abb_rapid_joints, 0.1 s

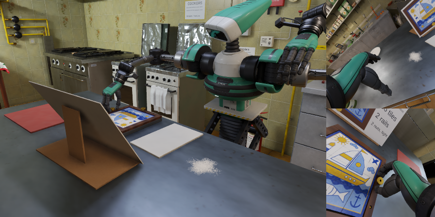R joints 78 94 -72 115 71 -53 30, 489 -411 49, 1 -1 -100, 100 -4 1, 34, tips 14 22 124, 24 70 125, 7 72 125, -10 41 62, -22 39 57. L joints 101 99 -46 126 96 -87 29, 379 366 307, 16 0 -99, -99 0 -16, 96, tips 15 12 123, 21 -106 124, 4 -106 125, -13 -107 122, -28 -104 102. Torso joints 219. Base. Camera 1163 598 468, -68 -65 -34, -69 72 -1
T_ROB_R: MoveAbsJ [78.4,93.5,-72.4,115.1,71.5,-53.2,30.3], vmax, fine, tool0;
T_ROB_R: g_MoveTo 33.9;
T_ROB_R: Set_thumb [14.5,22.1,124.1];
T_ROB_R: Set_index [24.1,70.4,125.1];
T_ROB_R: Set_middle [6.7,71.6,125.0];
T_ROB_R: Set_ring [-10.3,41.0,62.4];
T_ROB_R: Set_little [-21.5,39.4,57.2];
T_ROB_L: MoveAbsJ [101.4,99.2,-45.7,125.7,95.7,-87.4,29.0], vmax, fine, tool0;
T_ROB_L: g_MoveTo 96.0;
T_ROB_L: Set_thumb [15.0,12.0,123.1];
T_ROB_L: Set_index [21.1,-105.7,124.2];
T_ROB_L: Set_middle [4.0,-106.2,125.3];
T_ROB_L: Set_ring [-12.5,-106.9,121.5];
T_ROB_L: Set_little [-28.1,-104.4,102.2];
Set_torso [219.4];
Set_base [0.0,0.0,0.0];

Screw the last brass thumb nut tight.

T_ROB_R: MoveAbsJ [77.9,93.4,-71.9,107.3,94.8,-49.1,-7.3], vmax, fine, tool0;
T_ROB_R: g_MoveTo 34.0;
T_ROB_R: Set_thumb [15.1,22.3,124.7];
T_ROB_R: Set_index [24.0,70.9,125.0];
T_ROB_R: Set_middle [6.8,71.7,124.9];
T_ROB_R: Set_ring [-10.3,40.5,64.5];
T_ROB_R: Set_little [-21.5,39.3,58.8];
T_ROB_L: MoveAbsJ [101.4,99.2,-45.7,125.7,95.6,-87.5,29.1], vmax, fine, tool0;
Set_base [0.0,-0.1,0.0];
